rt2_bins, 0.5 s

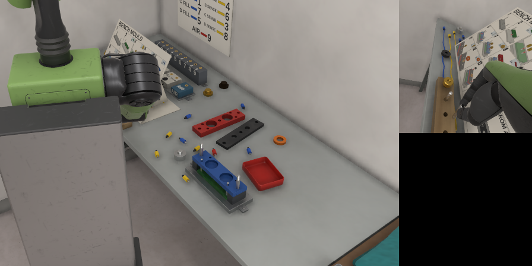R 717 -137 89, 7 6 -100, 100 -4 7, 0, tips 15 35 124, 17 53 125, 6 45 63, -11 43 56. Base. Camera -851 -96 1085, 78 -19 -60, -22 -98 2

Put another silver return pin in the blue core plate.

0 62 67 137 134 135 80 254 128 128 128 128 128 128 128 128 128 128 128 128 128 128 128
